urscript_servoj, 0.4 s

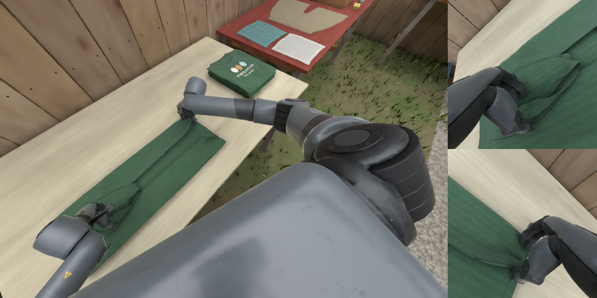R joints 41 37 -54 81 42 -57 28, 641 -142 829, -15 -6 -99, 92 34 -17, 50, tips 17 14 124, 27 80 124, 6 80 125, -16 80 121. L joints -21 63 -30 134 7 -68 78, 363 289 833, -15 -6 -99, -91 -38 17, 50, tips 17 -13 124, 27 -80 125, 6 -80 125, -16 -81 121. Torso joints 715. Base. Camera 107 -32 1452, 42 -24 -87, -50 -87 0
servoj([0.7083, 0.6511, -0.9463, 1.4167, 0.7355, -0.9868, 0.4945]) # right
rq_move(121) # right
set_thumb([0.017, 0.014, 0.124]) # right
set_index([0.027, 0.080, 0.124]) # right
set_middle([0.006, 0.080, 0.125]) # right
set_ring([-0.016, 0.080, 0.121]) # right
servoj([-0.3607, 1.0972, -0.5316, 2.3308, 0.1285, -1.1952, 1.3604]) # left
rq_move(121) # left
set_thumb([0.017, -0.013, 0.124]) # left
set_index([0.027, -0.080, 0.125]) # left
set_middle([0.006, -0.080, 0.125]) # left
set_ring([-0.016, -0.081, 0.121]) # left
set_torso([0.715])
set_base([0.000, 0.000, 0.0000])

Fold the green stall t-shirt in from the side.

servoj([0.6562, 0.7015, -0.9347, 1.5148, 0.7107, -1.0035, 0.5250]) # right
set_thumb([0.017, 0.013, 0.124]) # right
set_index([0.027, 0.081, 0.125]) # right
set_ring([-0.015, 0.080, 0.122]) # right
servoj([-0.4062, 1.1116, -0.5504, 2.3739, 0.0767, -1.1997, 1.3968]) # left
rq_move(122) # left
set_thumb([0.017, -0.014, 0.124]) # left
set_index([0.027, -0.080, 0.124]) # left
set_middle([0.006, -0.080, 0.124]) # left
set_torso([0.714])
set_base([0.000, 0.000, -0.0001])
